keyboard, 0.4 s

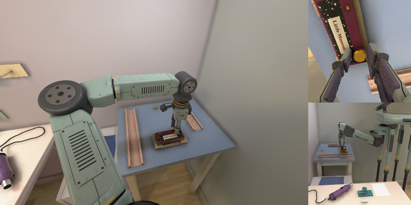R 110 438 375, 0 100 0, 1 0 100, 32. Base. Camera 500, 0 60 80, 100 0 0

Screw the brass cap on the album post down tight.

> e10 x18
